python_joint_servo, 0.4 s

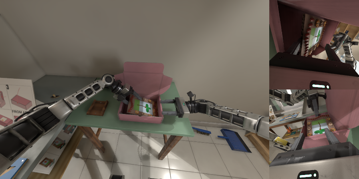R joints 57 49 -90 71 -6 62 -121, 461 -139 82, 4 99 -14, 100 -4 0, 70. L joints 50 28 -53 80 89 -70 32, 492 32 83, -3 -70 -71, -3 -71 70, 80. Torso joints 374. Base. Head 4 41. Camera 123 6 505, 75 5 -66, 7 -100 0
right.servo_j([0.991, 0.859, -1.576, 1.243, -0.105, 1.081, -2.108])
right.gripper.move(0.070)
left.servo_j([0.867, 0.482, -0.933, 1.401, 1.560, -1.228, 0.559])
left.gripper.move(0.080)
torso.move(0.374)
base.move(0.000, 0.000, 0.000)
head.move(0.069, 0.719)

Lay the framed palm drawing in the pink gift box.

right.servo_j([0.991, 0.859, -1.583, 1.241, -0.116, 1.074, -2.108])
left.servo_j([0.976, 0.406, -1.097, 1.382, 1.328, -1.326, 0.758])
